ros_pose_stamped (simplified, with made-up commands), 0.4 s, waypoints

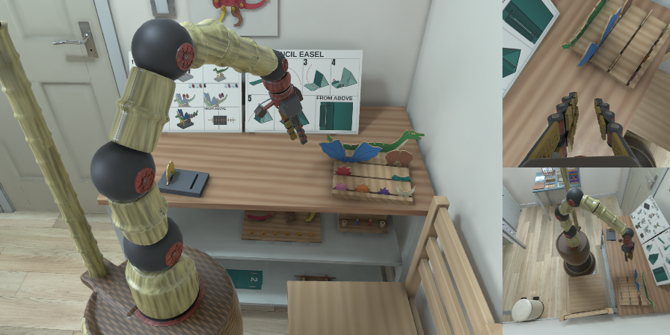R 617 -19 907, 31 -15 -94, -45 -89 0, 28. Base. Camera -315 -550 1691, 60 47 -65, 59 -81 -4
pose: {position: {x: 0.6170, y: -0.0188, z: 0.9070}, orientation: {x: 0.958, y: -0.227, z: 0.172, w: 0.039}}
gripper: {position: 0.0280}
base: {forward: 0.0000, left: 0.0000, turn_left: 0.000}

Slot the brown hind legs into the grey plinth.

pose: {position: {x: 0.7133, y: -0.1406, z: 0.8978}, orientation: {x: 0.901, y: -0.370, z: 0.211, w: 0.088}}
base: {forward: 0.0002, left: 0.0001, turn_left: 0.000}
